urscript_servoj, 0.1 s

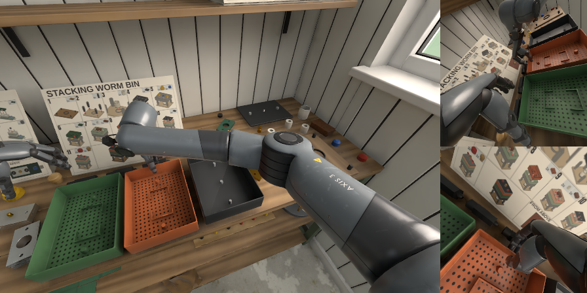R joints 80 6 -72 71 62 -81 64, 545 195 53, -33 -9 -94, 90 26 -34, 10, tips 17 32 123, 25 59 125, 6 59 125, -13 40 67. L joints -9 60 34 118 90 -91 -24, 441 438 156, -1 -1 -100, -77 64 0, 96, tips 17 13 122, 29 -106 123, 6 -107 125, -18 -107 121. Torso joints 623. Base. Head -4 44. Camera 133 -5 532, 72 -5 -69, -7 -100 0
servoj([1.3973, 0.0974, -1.2488, 1.2316, 1.0750, -1.4118, 1.1137]) # right
rq_move(227) # right
set_thumb([0.017, 0.032, 0.123]) # right
set_index([0.025, 0.059, 0.125]) # right
set_middle([0.006, 0.059, 0.125]) # right
set_ring([-0.013, 0.040, 0.067]) # right
servoj([-0.1488, 1.0527, 0.5918, 2.0673, 1.5781, -1.5799, -0.4262]) # left
rq_move(0) # left
set_thumb([0.017, 0.013, 0.122]) # left
set_index([0.029, -0.106, 0.123]) # left
set_middle([0.006, -0.107, 0.125]) # left
set_ring([-0.018, -0.107, 0.121]) # left
set_torso([0.623])
set_base([0.000, 0.000, 0.0000])
set_head([-0.0676, 0.7622])

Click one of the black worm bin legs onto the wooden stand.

servoj([1.3930, 0.0957, -1.2518, 1.2305, 1.0708, -1.4068, 1.1148]) # right
rq_move(249) # right
set_thumb([0.017, 0.036, 0.123]) # right
set_index([0.024, 0.053, 0.125]) # right
set_middle([0.006, 0.054, 0.125]) # right
set_base([0.000, 0.000, -0.0003])
